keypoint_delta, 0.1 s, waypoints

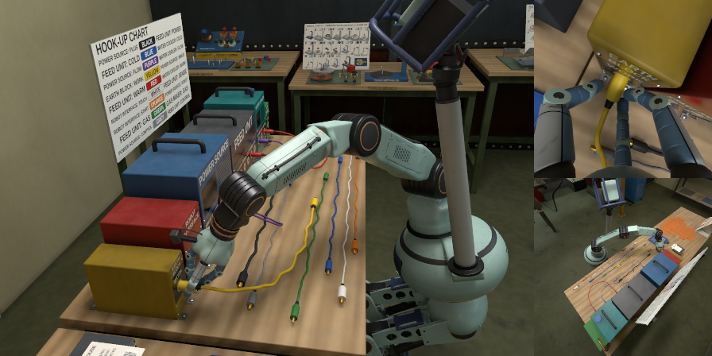R -194 646 769, -49 87 2, 20 9 98, 23, tips 0 -39 147, 8 5 147, -8 4 147. Base. Camera 719, -2 46 89, 100 5 0

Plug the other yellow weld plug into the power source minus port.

R505492501497497494498499503t500500500i500500500m500500500 B500500500
